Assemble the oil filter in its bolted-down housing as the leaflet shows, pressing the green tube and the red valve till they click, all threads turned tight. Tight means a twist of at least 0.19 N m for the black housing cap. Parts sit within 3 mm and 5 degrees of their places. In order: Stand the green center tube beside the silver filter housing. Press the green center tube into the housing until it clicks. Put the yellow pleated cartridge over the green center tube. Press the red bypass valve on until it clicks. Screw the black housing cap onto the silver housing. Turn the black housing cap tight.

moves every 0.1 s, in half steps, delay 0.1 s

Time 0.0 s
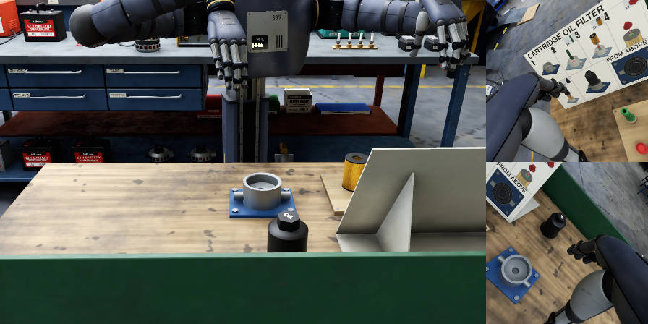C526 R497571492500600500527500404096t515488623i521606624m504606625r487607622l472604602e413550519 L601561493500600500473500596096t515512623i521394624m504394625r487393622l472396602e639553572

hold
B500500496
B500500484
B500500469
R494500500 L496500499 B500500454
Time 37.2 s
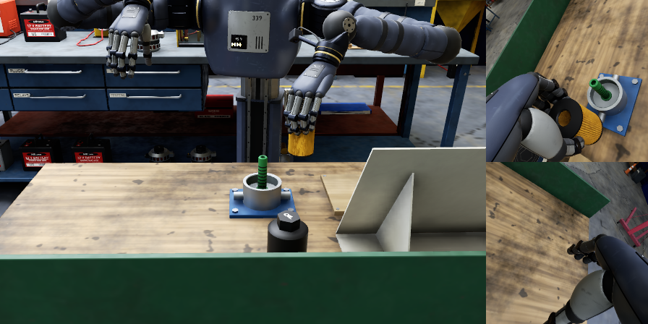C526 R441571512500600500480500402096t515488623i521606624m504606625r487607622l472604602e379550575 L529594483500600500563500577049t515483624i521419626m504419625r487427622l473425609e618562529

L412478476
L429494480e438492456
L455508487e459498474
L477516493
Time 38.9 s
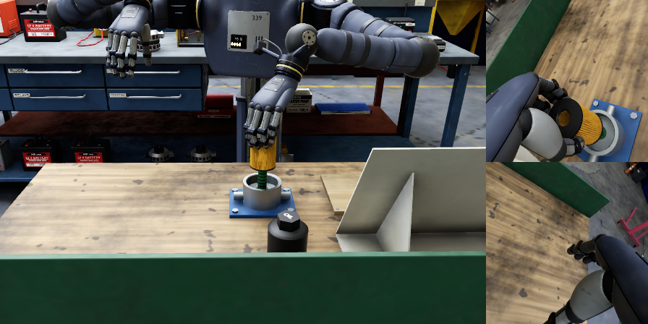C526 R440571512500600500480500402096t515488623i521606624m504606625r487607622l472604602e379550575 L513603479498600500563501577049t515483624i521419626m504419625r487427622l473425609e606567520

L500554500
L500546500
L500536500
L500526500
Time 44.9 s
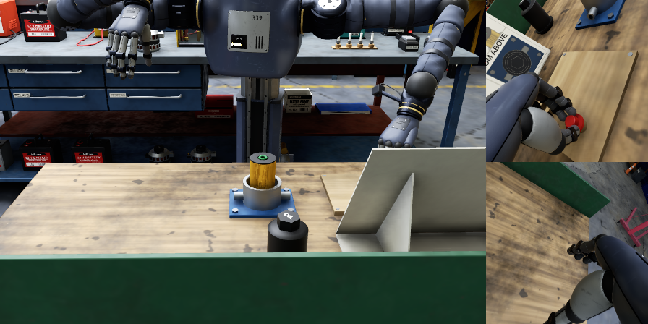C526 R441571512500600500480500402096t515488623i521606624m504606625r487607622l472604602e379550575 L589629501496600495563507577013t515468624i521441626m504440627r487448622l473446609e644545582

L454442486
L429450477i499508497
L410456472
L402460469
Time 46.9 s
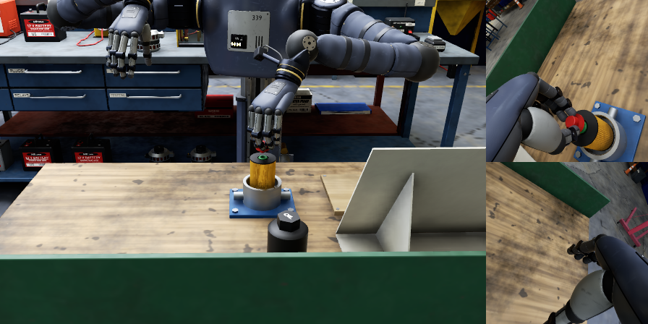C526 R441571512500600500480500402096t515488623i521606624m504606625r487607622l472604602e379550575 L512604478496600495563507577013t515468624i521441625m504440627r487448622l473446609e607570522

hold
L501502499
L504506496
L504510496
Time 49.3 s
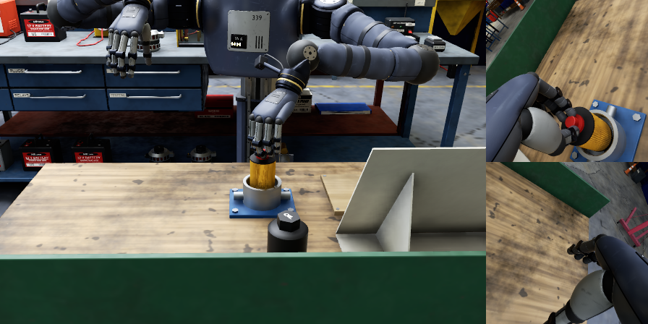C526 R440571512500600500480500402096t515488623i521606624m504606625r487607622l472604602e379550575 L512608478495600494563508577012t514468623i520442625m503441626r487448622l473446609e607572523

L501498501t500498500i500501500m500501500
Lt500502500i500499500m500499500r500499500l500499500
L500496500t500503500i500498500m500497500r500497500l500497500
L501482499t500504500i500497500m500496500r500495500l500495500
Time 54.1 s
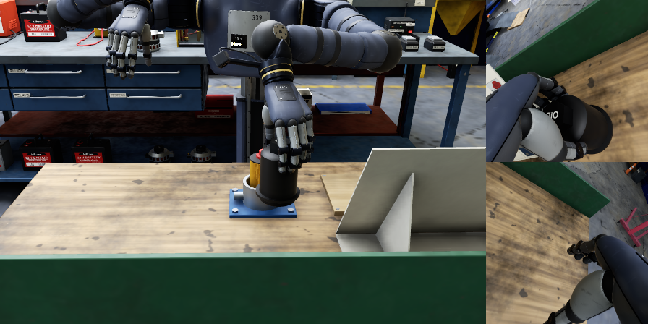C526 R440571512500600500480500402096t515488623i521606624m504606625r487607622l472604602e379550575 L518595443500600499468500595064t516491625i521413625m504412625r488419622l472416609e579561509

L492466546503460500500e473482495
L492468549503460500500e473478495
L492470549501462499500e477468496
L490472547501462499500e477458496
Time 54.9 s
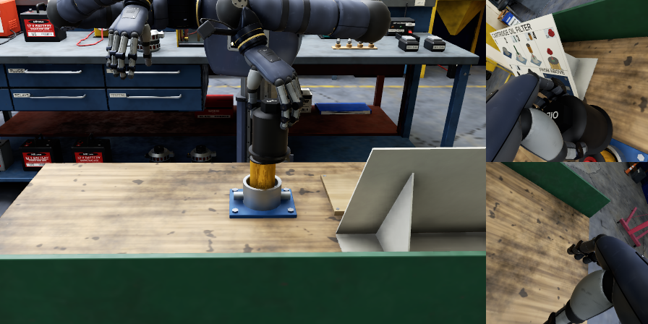C526 R440572512500600500480500402096t515488623i521606624m504606625r487607622l472604602e379550575 L514583463500600499422500562064t516491625i521413625m504412625r488418622l472416609e570544508

L492484554503460500500e471426515
L492498552500462500500e472446513
L490510547501466501500e475464510
L493520532503476500500e482482505
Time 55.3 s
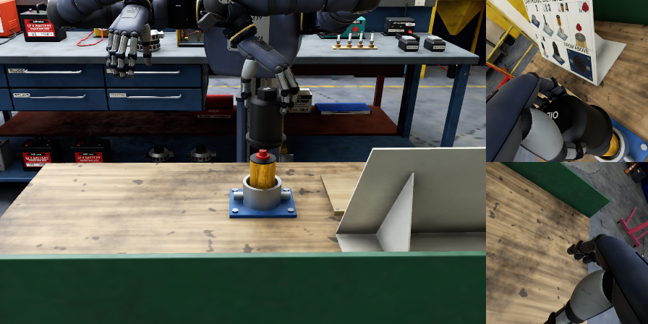C526 R440571512500600500480500402096t515488623i521606624m504606625r487607622l472604602e379550575 L513581474500600499407501538064t516491625i521413625m504412625r488418622l472416609e565529510

L497524516503486500500e487494502
hold
L499504501
hold
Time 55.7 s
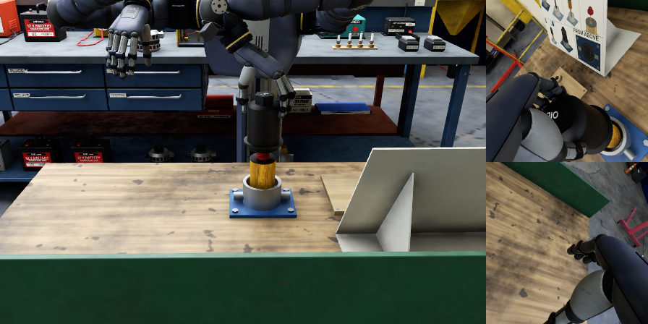C526 R440571512500600500480500402096t515488623i521606624m504606625r487607622l472604602e379550575 L512585477500600500404500529064t515491625i521413625m504412625r488418622l472416609e562527511

hold
L501510501501496501500
L503522500500492503500e497498500
L503530500500482503500e486496501
L500532500500470500500e475496502
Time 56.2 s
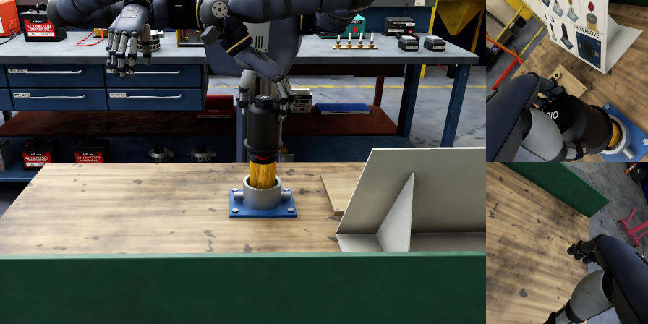C526 R440571512500600500480500402096t515488623i521606624m504606625r487607622l472604602e379550575 L512588477499600500404499526064t515491625i521413625m504412625r488418622l472416609e562527511

L500536500501460499500e466498502
L500536500500452500500e463500502
L501542501500448500500e470518498
L503546500500448500500e478536491
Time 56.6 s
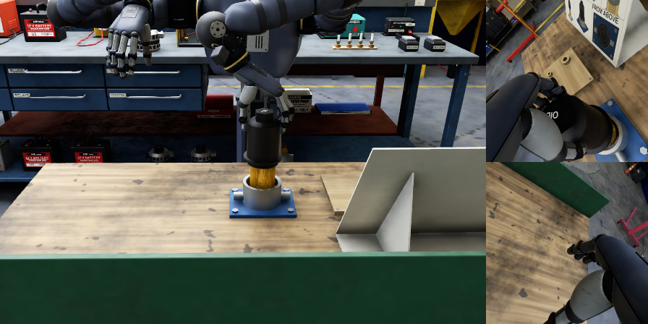C526 R440572512500600500480500402096t515488623i521606624m504606625r487607622l472604602e379550575 L512596477499600500400499493064t515491625i521413625m504412625r488418622l472416609e554528511

L501542501500452500500e474522496
L501536501500456500500e457482513
L501526501500464500500e447464520
L500516500499474501500e454470518
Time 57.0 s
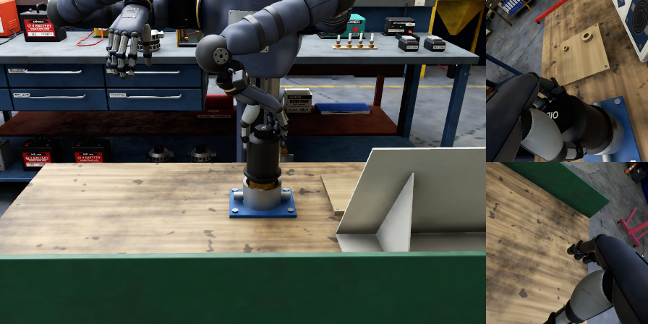C526 R441571512500600500480500402096t515488623i521606624m504606625r487607622l472604602e379550575 L513605477499600500407499463064t515491625i521413625m504412625r488418622l472416609e549530511

L500508500499490501500e474486509
L501504501500508500500e493496502
L500504503501530501500e514500496
L499504501501554501500e531506490
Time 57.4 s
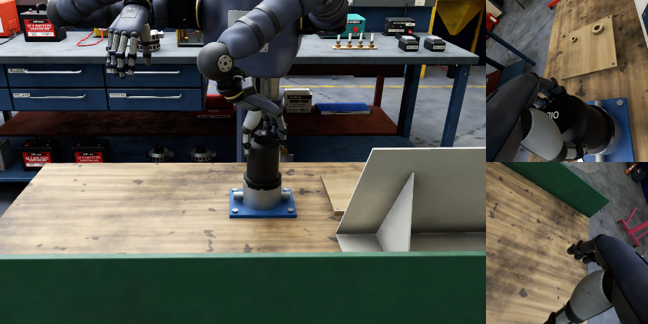C526 R440571512500600500480500402096t515488623i521606624m504606625r487607622l472604602e379550575 L513607477499600499410499457064t516491625i521413625m504412625r488419622l472416609e543525514

L499506501501578501500e549508487
L499506501500600500500e557502489
L499506501500610500500e570504490
L499504501500614503500e578500494
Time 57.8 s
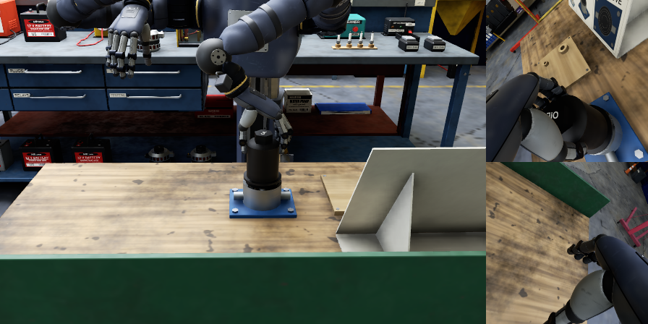C526 R440571512500600500480500402096t515488623i521606624m504606625r487607622l472604602e379550575 L512607477500600500401500516064t516491625i521413625m504412625r488419622l472416609e555526512

L499504501500614503500
L499504501500614500500
L500504503500614500500e586484512
L500504503501614501500
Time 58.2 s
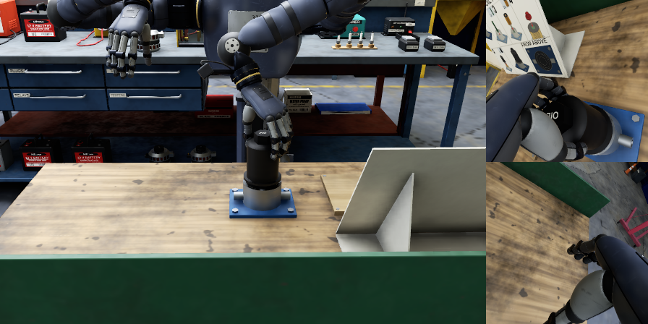C526 R440571513500600500480500402096t515488623i521606624m504606625r487607622l472604602e379550575 L512607478500600501445499583064t516491625i521413625m504413625r488419622l472416609e571523513

L500504503501614501500e600500519
L500504503500614503500e610528520
L500504503500608503500t500464493r500501499
L501504501501598501500
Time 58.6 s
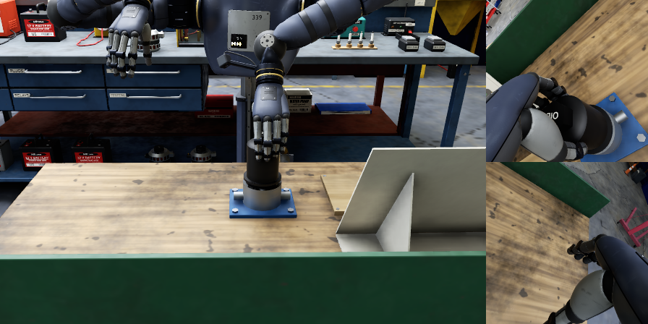C526 R441571513500600500480500402096t515488623i521606624m504606625r487607622l472604602e379550575 L512607478501600501523498597064t516491625i521413625m504413625r488419622l472416609e592526517

L501504501500588500500r501503500
L501504501500576500500
L501504501500568500500
L500504500500562500500
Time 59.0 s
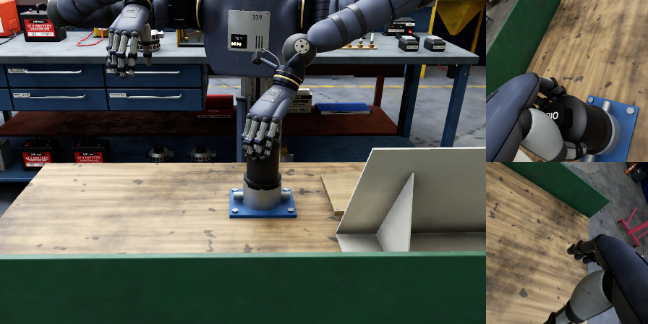C526 R440571512500600500480500402096t515488623i521606624m504606625r487607622l472604602e379550575 L512607479501600501570498571064t515491625i521413625m504413625r488419622l472416609e599527520

L500504500500562500500
L500504500500566500500
L501504499500568500500
L500504500501570501500
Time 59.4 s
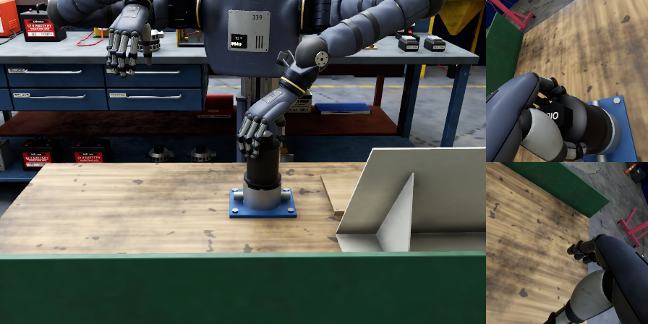C526 R441571512500600500480500402096t515488623i521606624m504606625r487607622l472604602e379550575 L513607479501600500594499533064t515492625i521413625m504413625r488419622l472416609e602535519

L500504500501582499500
L501504499501598499500e447546469
L501504499500608500500
L501504499500612500500e413528466
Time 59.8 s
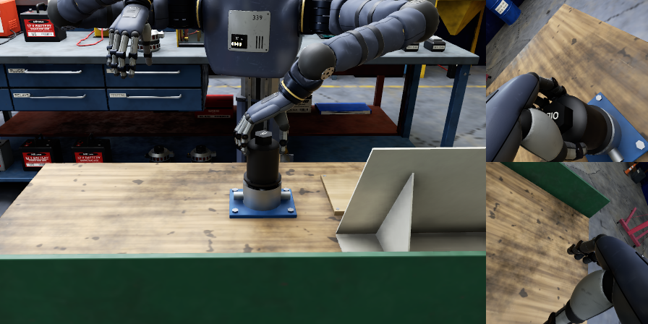C526 R441571512500600500480500402096t515488623i521606624m504606625r487607622l472604602e379550575 L513607478501600500594499465064t515491625i521413625m504413625r488419622l472416609e593548513

L499504499500614500500
L499504499500614500500e388508473
L499504499499614499500
L499504499499614499500
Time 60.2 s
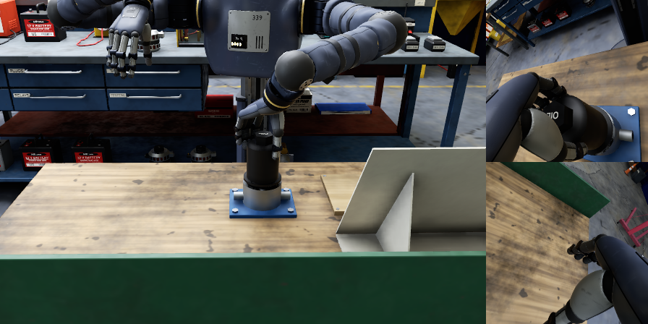C526 R441571512500600500480500402096t515488623i521606624m504606625r487607622l472604602e379550575 L513607478500600499548499412064t516492625i521413625m504413625r488419622l472416609e577550508

L499504499501598499500e415498497
L497504500501576499500r500502499
L499502501499546499500
hold
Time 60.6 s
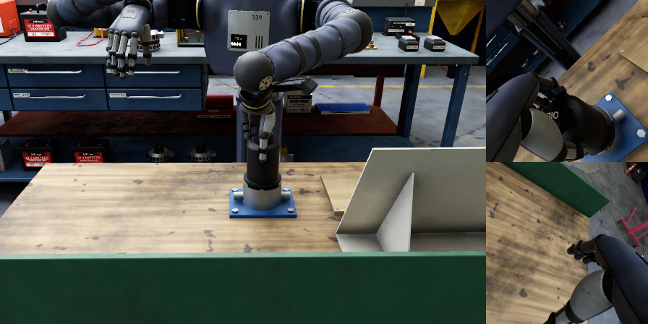C526 R440571512500600500480500402096t515488623i521606624m504606625r487607622l472604602e379550575 L513608478499600499476499403064t516492625i521413625m504413625r488419621l472416609e559550507

hold
L500498500500500500500
hold
hold
hold
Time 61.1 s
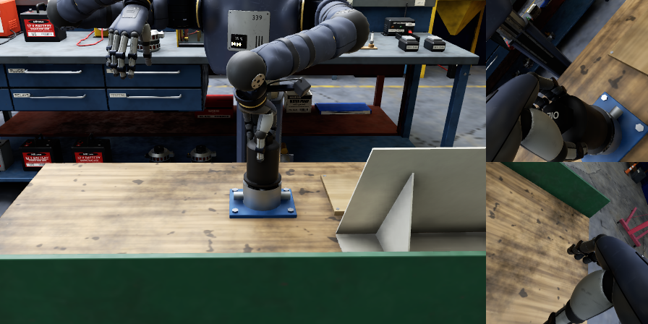C526 R440571512500600500480500402096t515488623i521606624m504606625r487607622l472604602e379550575 L513607477500600499473499404064t516491625i521413625m504413625r488419621l472416609e559550507

Lt499466494i499518499m501512499r500503500
L499502501500498500500t499483499i499509500m501506500r500501500
L499504501500494500500t500501500i500499500m500501500r500499500
L499504501500490500500t500501500i500498500m500499500r500498500l500498500
L499504501500484500500t500502500i500497500m500497500r500497500l500497500
L500502500500466500500t500502500i500496500m500496500r500496500
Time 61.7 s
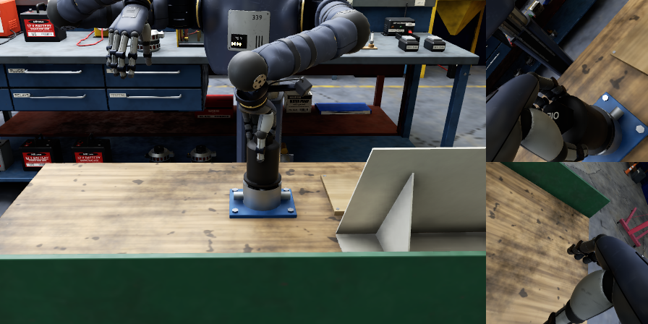C526 R441571512500600500480500402096t515488623i521606624m504606625r487607622l472604602e379550575 L513608478500600499477499403068t516494625i521412625m504412625r488418621l472416609e559550507

L501502501500442500500t500509499i500492500m500492500r500488500l500490498e543502500
L503500503500416500500t500507500i500494500m500495500
L503498503500398500500t500504500i500499500m500499500
L503498503499390501500e609496516
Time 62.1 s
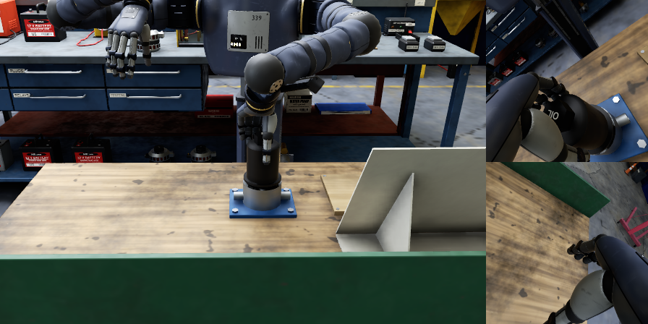C526 R440571512500600500480500402096t515488623i521606624m504606625r487607622l472604602e379550575 L513608478501600499527499404083t516502624i521404625m504404625r488406621l472405607e573551508

L500500503499390501500
L500498503500388503500t499499500e605482532
L500500503500388503500
L499498501500394503500
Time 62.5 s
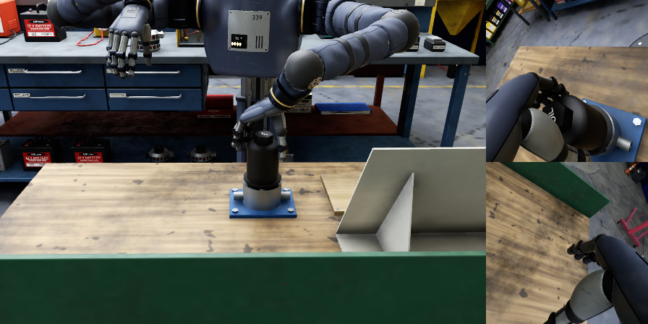C526 R440572512500600500480500402096t515488623i521606624m504606625r487607622l472604602e379551574 L513608478502600500589498455081t515501624i521405625m504406625r488405621l472405607e595548514

L497496503499400501500e557450532
L497498503499414501500e530434524
L497498503497432503500
L499502501499442501500
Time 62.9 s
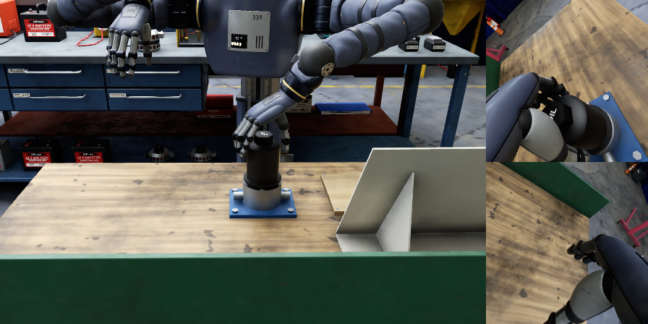C526 R441571512500600500480500402096t515488623i521606624m504606625r487607622l472604602e379550575 L513608479501600500598499521080t515501624i521406625m504406626r488405621l472405607e603537519

L499498499500444500500
L499500501500442500500e490464505
L499500501500442500500e499500499
L497500500500442500500e501524493
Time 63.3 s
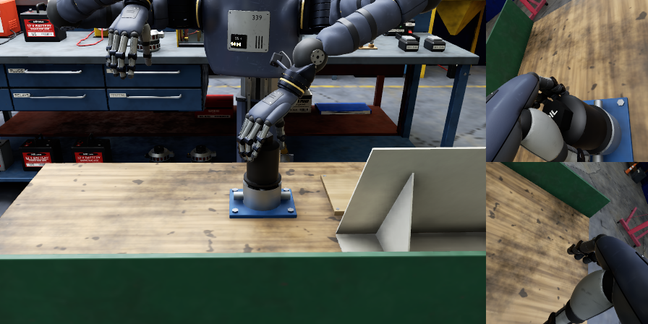C526 R440571512500600500480500402096t515488623i521606624m504606625r487607622l472604602e379550575 L513608479501600500584499555080t515501624i521406625m504406626r488405621l472405607e601529520

L497500497500438500500e496544486
L498500496500418500500e482548478
L498498496499398501500
L497498497497390500500
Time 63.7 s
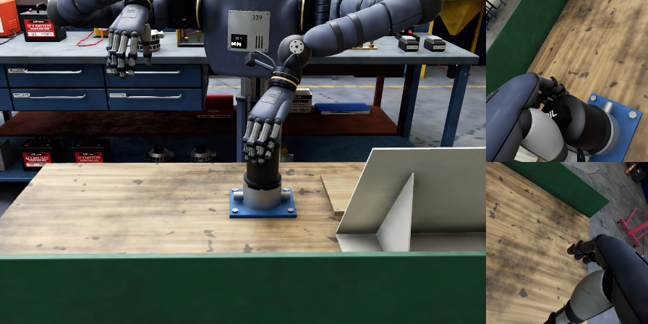C526 R441571512500600500480500402096t515488623i521606624m504606625r487607622l472604602e379550575 L512608479500600501547499588080t515501624i521406625m504406626r488405621l472405607e600537517

L496500499499388499500e401500464
L497500497500388497500e396492470
L500500497501388499500e397490478
L501500499501388499500
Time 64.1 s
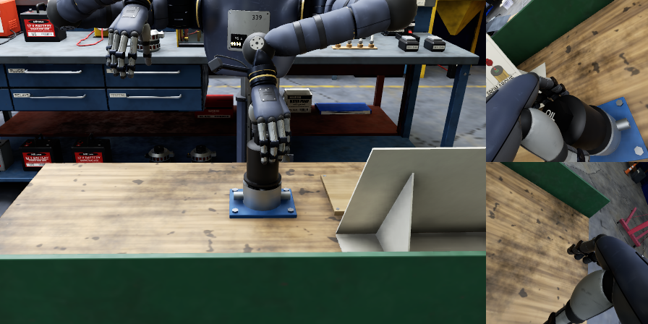C526 R440571512500600500480500402096t515488623i521606624m504606625r487607622l472604602e379550575 L512608478499600500458500591080t515501624i521406625m504406626r488405621l472405607e577538509

L501500499501390499500e406494492
L503502500501390499500e408482499
L501498499501392499500
L500498500501408499500e445504502
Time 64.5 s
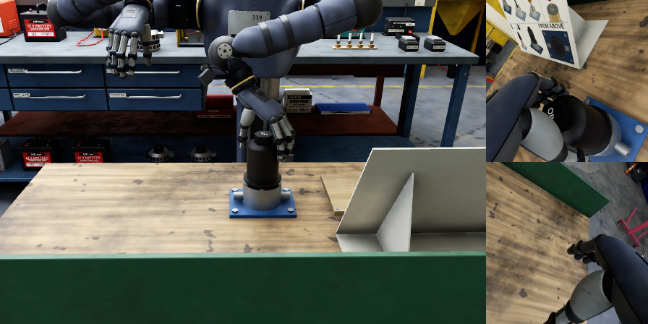C526 R440571512500600500480500402096t515488623i521606624m504606625r487607622l472604602e379550575 L512608477500600499405500531080t515501624i521405625m504406626r488405621l472405607e559537508

L501500501501432499500e459496504
L501498499500462500500
hold
hold
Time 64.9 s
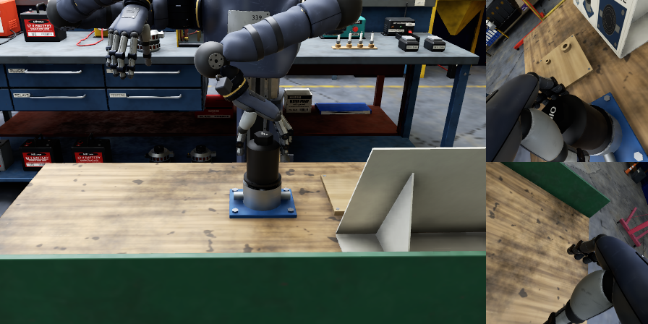C526 R440571512500600500480500402096t515488623i521606624m504606625r487607622l472604602e379550575 L512608477500600500401500489080t515501624i521406625m504406626r488405621l472405607e554537509

hold
L500500500500504500500t500496500i500504500m500504500r500505500l500510502
L500500500500508500500t500488500i500512500m500512500r500513500l500511502
L501500501500512500500i500512500m500512500r500513500l500510501
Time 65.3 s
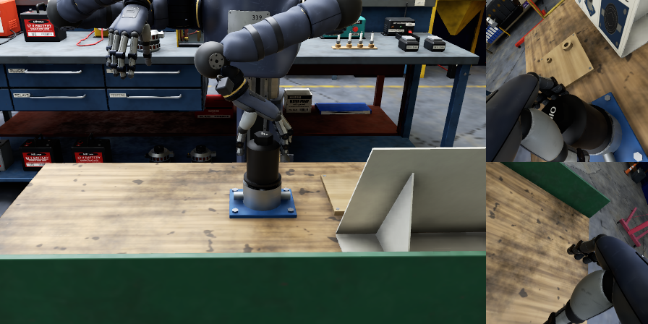C526 R440571512500600500480500402096t515488623i521606624m504606625r487607622l472604602e379550575 L512608477500600500400500490078t515500624i521407626m504407626r488406621l472408608e554537509

L500500500500518500500t500489500i499500500m500499500r500505500l500506500
L497500500500536500500t500494500i500502500m500501499l500499500
L497500500500558500500t501481499i500510500m500505499r500499500
L499500501500580500500t501470496i500519499m500511499e536468505
